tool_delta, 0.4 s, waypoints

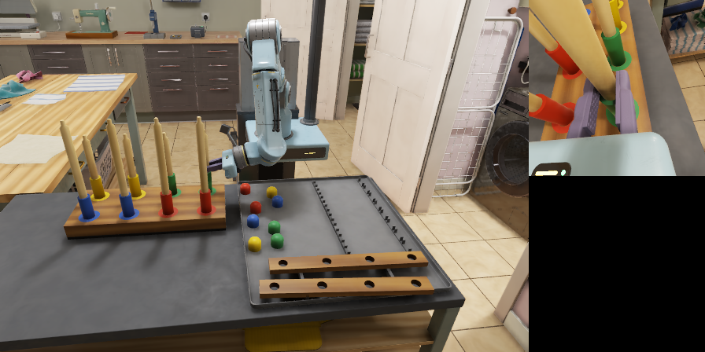R -164 490 922, -96 25 -11, -12 1 99, 18. Base. Camera 1478, 1 49 87, 100 -1 0

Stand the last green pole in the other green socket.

R481500506500499499482 B500500500
